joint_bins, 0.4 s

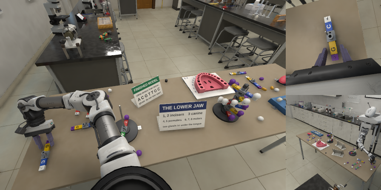R joints -8 81 -98 64 -65 91 -113, 610 404 20, -52 -3 -86, -5 100 0, 41. Torso joints 680. Base. Head -13 46. Camera 249 -17 653, 68 -15 -72, -22 -98 0

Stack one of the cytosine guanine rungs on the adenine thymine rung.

127 127 128 126 128 128 127 2 128 128 128 128 128 128
